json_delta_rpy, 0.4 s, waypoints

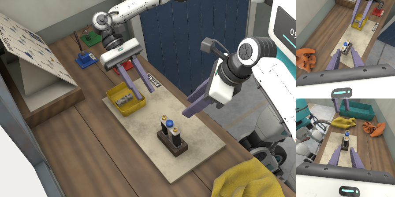R 555 -123 154, -25 75 -62, 95 33 0, 36. L 459 34 216, 47 -33 -82, -57 -82 0, 40. Camera 635 570 876, -8 -67 -73, -95 27 -14

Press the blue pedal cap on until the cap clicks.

{"done": true}
